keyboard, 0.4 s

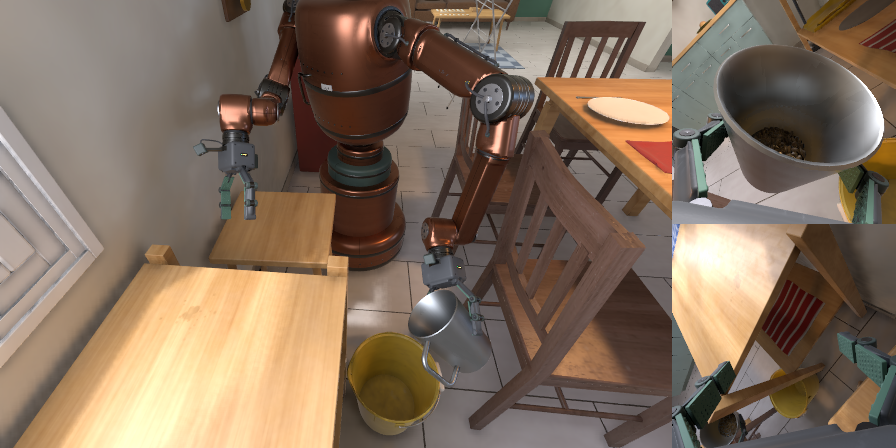R -251 514 589, 0 76 -65, -64 50 58, 138. L 265 699 381, -1 38 -93, -60 74 31, 118. Camera 1282, -1 67 74, 100 1 0

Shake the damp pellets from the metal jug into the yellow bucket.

L> d2 f4 w2 x16
